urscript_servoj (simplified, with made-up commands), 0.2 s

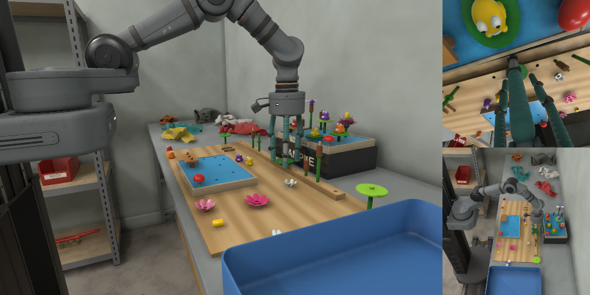R joints -41 52 56 78 -15 54 -53, 620 15 40, -1 0 -100, 47 -88 0, 66. Torso joints 762. Base. Camera 220 -595 279, 30 92 -26, 95 -32 -5
servoj([-0.7082, 0.8998, 0.9759, 1.3592, -0.2561, 0.9458, -0.9270])
rq_move(124)
set_torso([0.762])
set_base([0.000, 0.000, 0.0000])

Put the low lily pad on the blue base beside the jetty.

servoj([-0.7074, 0.8989, 0.9764, 1.3584, -0.2564, 0.9467, -0.9273])
rq_move(161)
